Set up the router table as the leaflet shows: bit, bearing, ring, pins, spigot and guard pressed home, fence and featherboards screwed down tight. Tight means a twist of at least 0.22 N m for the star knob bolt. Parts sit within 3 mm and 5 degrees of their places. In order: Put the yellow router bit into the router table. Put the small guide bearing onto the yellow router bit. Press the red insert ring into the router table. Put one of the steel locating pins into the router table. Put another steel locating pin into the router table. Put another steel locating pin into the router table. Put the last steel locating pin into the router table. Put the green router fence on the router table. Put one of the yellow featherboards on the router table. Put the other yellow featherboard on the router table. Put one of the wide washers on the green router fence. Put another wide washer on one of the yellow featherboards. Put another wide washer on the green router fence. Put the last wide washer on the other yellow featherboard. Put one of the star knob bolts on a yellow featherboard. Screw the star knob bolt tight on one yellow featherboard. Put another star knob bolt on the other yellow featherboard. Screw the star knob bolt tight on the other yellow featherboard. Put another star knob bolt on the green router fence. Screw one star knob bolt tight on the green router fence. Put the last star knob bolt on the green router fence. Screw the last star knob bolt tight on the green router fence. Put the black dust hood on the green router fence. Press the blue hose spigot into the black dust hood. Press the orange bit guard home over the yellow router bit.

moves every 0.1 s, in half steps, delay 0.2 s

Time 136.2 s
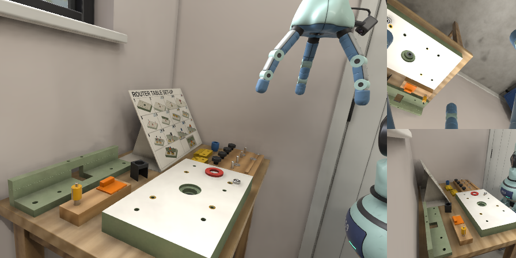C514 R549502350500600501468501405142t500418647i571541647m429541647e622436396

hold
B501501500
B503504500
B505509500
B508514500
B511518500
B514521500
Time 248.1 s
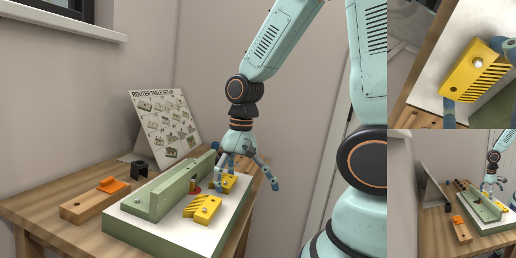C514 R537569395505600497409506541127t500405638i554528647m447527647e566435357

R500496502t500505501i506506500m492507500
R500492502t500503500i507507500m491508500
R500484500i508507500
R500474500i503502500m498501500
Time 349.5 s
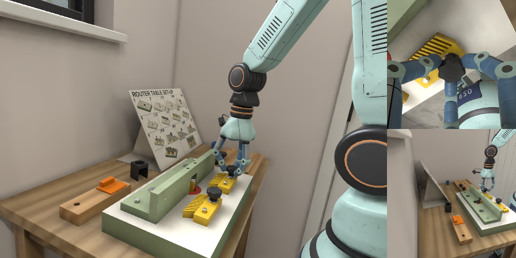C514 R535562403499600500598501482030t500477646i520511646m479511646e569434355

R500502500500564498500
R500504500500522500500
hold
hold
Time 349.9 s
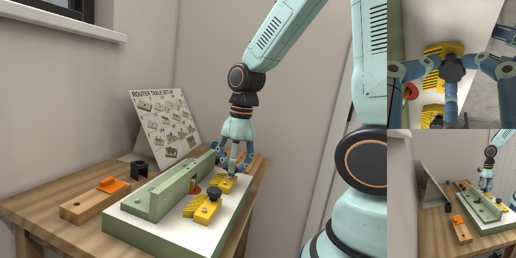C514 R535562403500600500571500430030t500478646i519512646m479511646e568434355

R500500500
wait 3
R500500500
hold
hold
Rm518491492
Rt500509496i487494495m513494495
R500502500t500503499i496498499m504498499
R500504500t500499500i501501500m499500500
Rt500497500i503502500m497501500
Rt500496500i503502500m497502500
Rm498501500
Ri502501500
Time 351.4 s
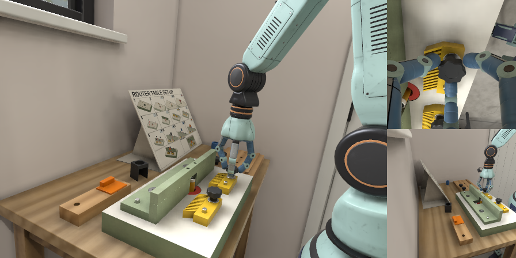C514 R535562403500600500571500429035t500475646i522513646m477512646e568434355

Rt500498500m499501500
R500500500500490500500i502500500
R500500500500446500500i501500500
R500498500500404500500
R500498500500388500500
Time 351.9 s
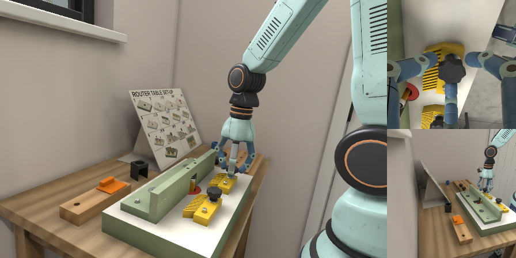C514 R535562403500600500573500432040t500472646i524514646m475514646e568434356

R500500500500384500500
R500500500500382500500
R500500500500384500500
R500500500502384500500
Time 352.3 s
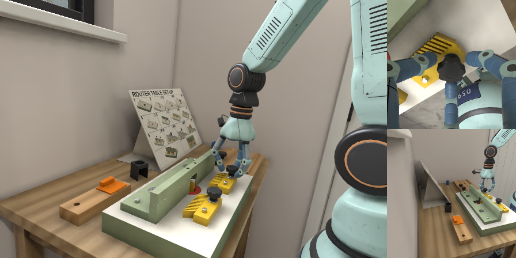C514 R535562403500600500600500505041t500471646i525514646m475514647e568434356

R500498500500384500500
R500498500500384500500
R500500500500384500500
R500500500500384500500
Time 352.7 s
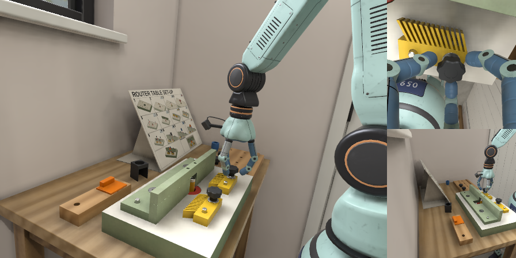C514 R535562403500600500559500581041t500471646i525514646m475514647e568434355

R500500500500384500500
R500500500500382500500
R500500500500384500500
R500498500500384500500
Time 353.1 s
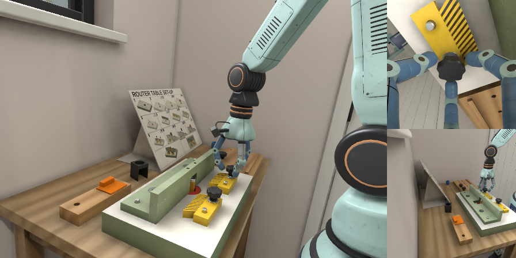C514 R535562403500600500474500597041t500471646i525514646m475514647e568434355

R500498500500382500500
R500500500502382500500
R500500500502382500500
R500500500500384500500
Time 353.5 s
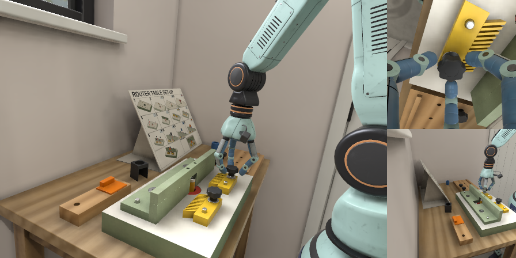C514 R535562403500600500409500541041t500471646i525514646m475514647e569434355

R500500500500384500500
R500500500500384500500
R500498500502382500500
R500498500502382500500
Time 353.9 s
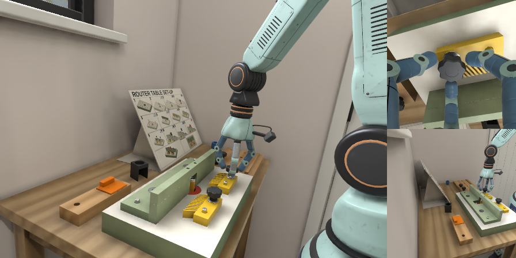C514 R535562403500600500411500455041t500471646i525514646m475514647e569434355

R502500498500384500500
R500500500500384500500
R500500500502396500500
R500500500502438500500
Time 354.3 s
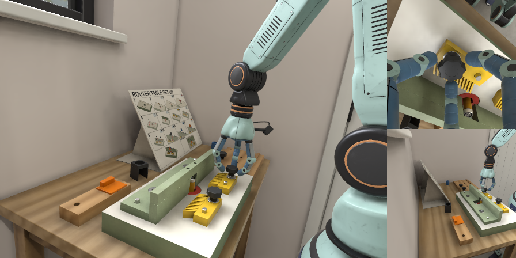C514 R535561402500600500480500402041t500471646i525514646m475514647e569434355

R500500500500480500500
hold
hold
Rt500506500i494497500m506497500
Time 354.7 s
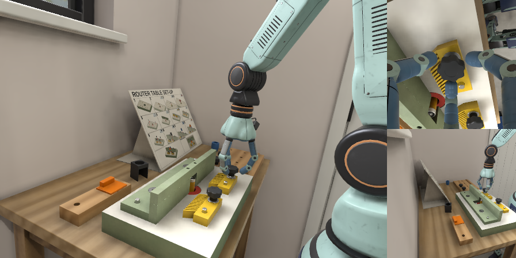C514 R535561403500600500529500404041t500471646i525514646m475514647e569434355

Rt500511500i490494500m510494500
Rt500508500i493496500m507496500
Rt500502499i496497498m504498498
Rt500506496i490494494m510494494
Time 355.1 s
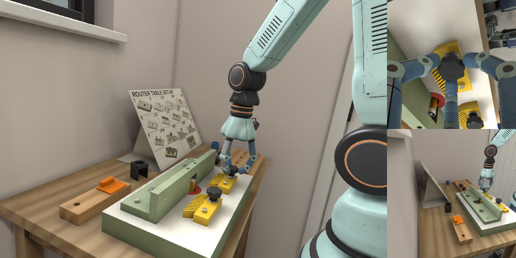C514 R535561403500600500529500404032t500477647i521512647m479512647e569434355

Rt500511493i484491490m516491490
R500500500500510500500t500512494i484491491m516491491
R500498500500554500500
R500498500500596500500i484491492
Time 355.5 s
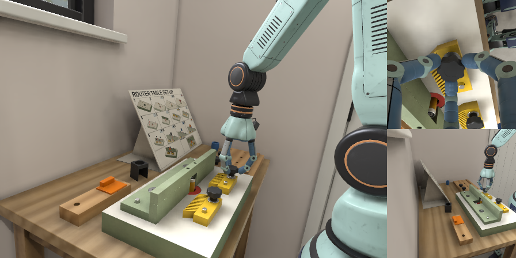C514 R535562402500600500528500404030t500477645i520511646m480511646e569434355

R500498500500614500500
R500498500500616500500
R500498502498616500500
R500498502498618500500
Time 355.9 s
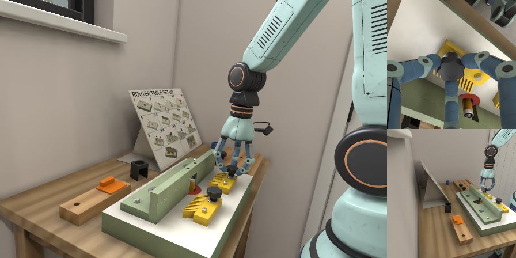C514 R535562402500600500458500409030t500477645i520511646m480512646e569434355

R500498500500618500500
R502498500500618500500
R502498500500618500500
R500498500498618500500
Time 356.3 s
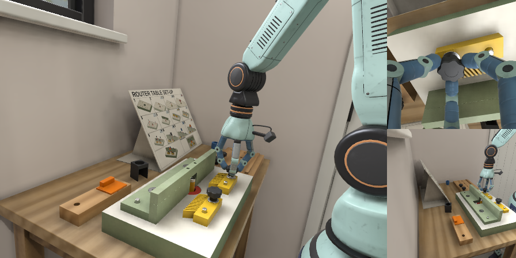C514 R535562403500600500403500474030t500477645i520511646m481512646e569434355

R500498500498616500500m514490493
R500498500500616500500
R500498500500618500500
R502498500500618500500
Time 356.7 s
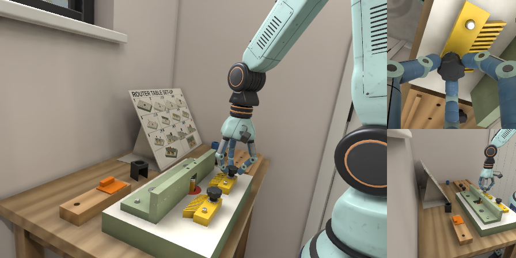C514 R535562403500600500420500560030t500477645i520511646m480512646e569434355

R500498500500618500500
R500498500500616500500
R500498500500616500500
R500498500500618500500
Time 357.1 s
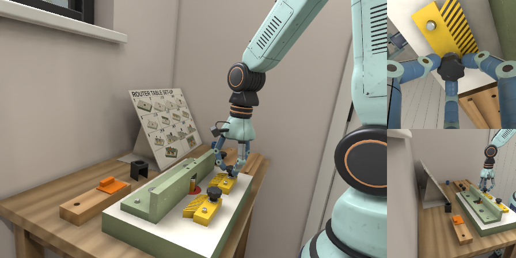C514 R535562403500600500496500600030t500477645i520511646m480511646e569434355

R500498500500618502500
R500498500500616502500
R500498500500618500500
R500498500498618500500
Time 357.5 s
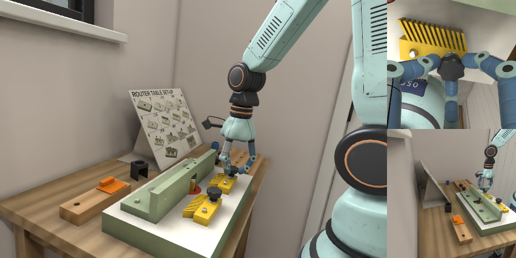C514 R535562403500600500575500566030t500477645i520511646m480511646e569434355

R500498500498616500500
R500498500500618500500
R500498500500618500500
R500498500500606500500
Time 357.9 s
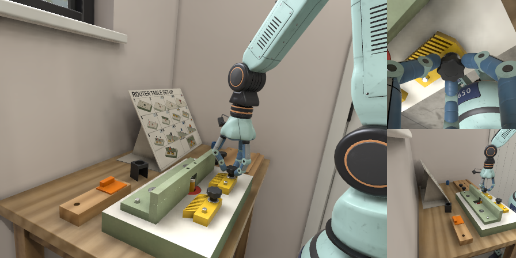C514 R535562402500600499599500483030t500477645i520511646m480511646e568434355

R500498500500564500500
hold
hold
hold
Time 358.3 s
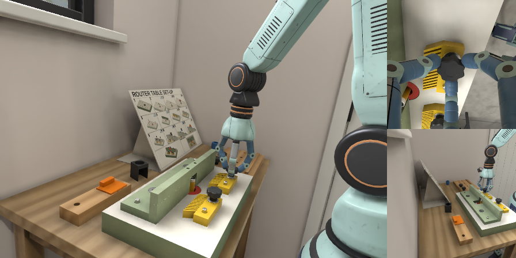C514 R535562402500600500571500429030t500477645i520511646m480511646e569434355

hold
hold
R500496502
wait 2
Rt500508497i488493495m510493495
Rt500502499i497498499m503498499
Rt500499500i501501500m499501500
Rt500497500i503502500m497502500
hold
Rt500498500
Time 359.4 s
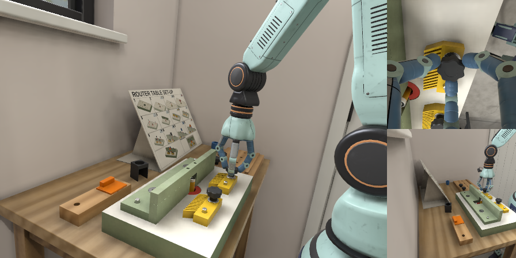C514 R535562403500600500571500429033t500476646i521512646m479512646e569434355

R502500498500490500500t500499500m499500500
R500500498500446500500i501501500m499501500
R500500500500404500500t500499501i502501500m499501500
R500500500500386500500t500498501m499501500
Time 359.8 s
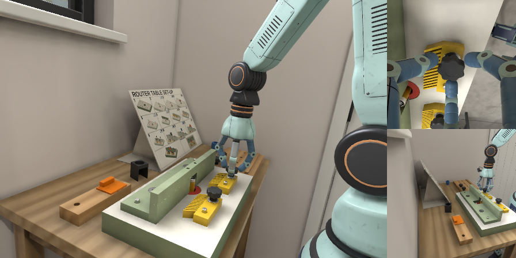C514 R535561403500600500573500432038t500473646i523514646m477514646e569434355

R500500500502384500500
R500500500502384500500
R500500500500382500500
R500500500500384500500
